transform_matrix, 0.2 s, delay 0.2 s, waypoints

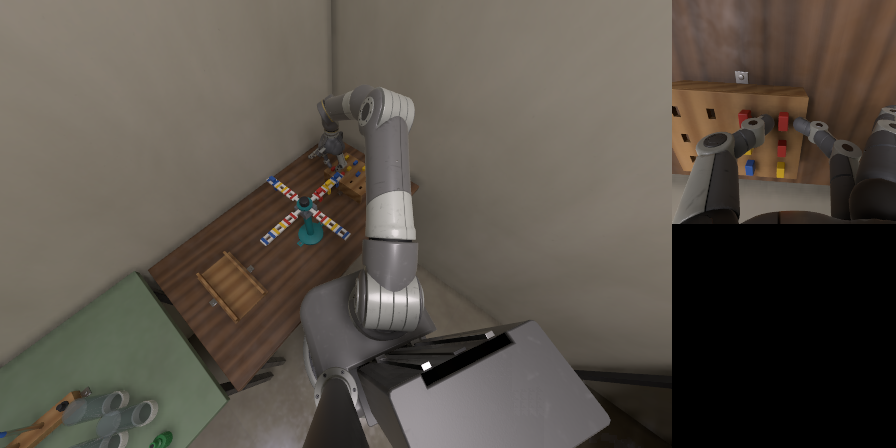R 728 -132 90, -4 -2 -100, 88 47 -4, 26, tips 0 -26 176, 30 123 159, 0 23 178, -30 125 156. Base. Camera 2 133 869, 47 -18 -86, -36 -93 0
matrix: -0.467 0.883 -0.037 0.728 0.884 0.467 -0.018 -0.132 0.001 -0.042 -0.999 0.090; gripper: 0.026; thumb: 0.000 -0.026 0.176; index: 0.030 0.123 0.159; middle: 0.000 0.023 0.178; ring: -0.030 0.125 0.156
base: 0.000 0.000 0.000

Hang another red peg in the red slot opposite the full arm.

matrix: -0.465 0.885 -0.034 0.728 0.885 0.464 -0.022 -0.133 -0.004 -0.040 -0.999 0.088; gripper: 0.025; thumb: 0.000 -0.026 0.175; index: 0.030 0.125 0.156; middle: 0.000 0.024 0.178; ring: -0.030 0.125 0.157
base: 0.001 0.000 0.000
